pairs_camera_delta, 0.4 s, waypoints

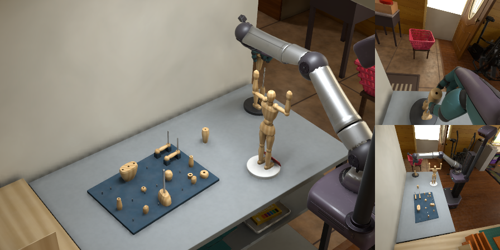R 301 -274 2424, -11 51 85, 96 -15 21, 13, tips 15 27 124, 15 66 125, 6 45 63, -10 43 56, -22 42 51. Base. Camera 1517, 0 -79 -61

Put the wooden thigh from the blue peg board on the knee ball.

position x=-2 y=+4 z=+1 rotation rx=+1.1 ry=+1.3 rz=-1.7 grip=-13 thumb thumb_x=+1 thumb_y=+13 thumb_z=-4 index index_x=+2 index_y=-13 index_z=-4 ring ring_x=+0 ring_y=+0 ring_z=+0 little little_x=+0 little_y=+0 little_z=+0 | base forward=+0 left=+0 turn_left=+0.0
